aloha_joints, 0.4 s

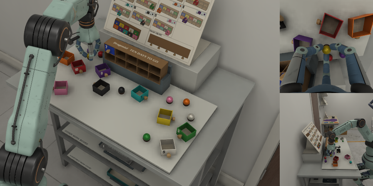R joints -29 21 77 -7 70 -25, 498 248 865, 1 0 -100, 58 82 1, 21, tips 0 -18 146, 16 9 146, -16 9 146. Torso joints 60. Base. Camera -250 -589 1732, 57 43 -70, 63 -78 3
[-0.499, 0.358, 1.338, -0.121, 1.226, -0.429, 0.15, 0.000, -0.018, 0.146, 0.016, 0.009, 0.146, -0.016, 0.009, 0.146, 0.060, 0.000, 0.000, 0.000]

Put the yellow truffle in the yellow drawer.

[-0.489, 0.187, 1.561, -0.120, 1.176, -0.434, 0.04, 0.000, -0.011, 0.143, 0.006, 0.003, 0.141, -0.007, 0.004, 0.141, 0.060, 0.000, 0.000, 0.000]
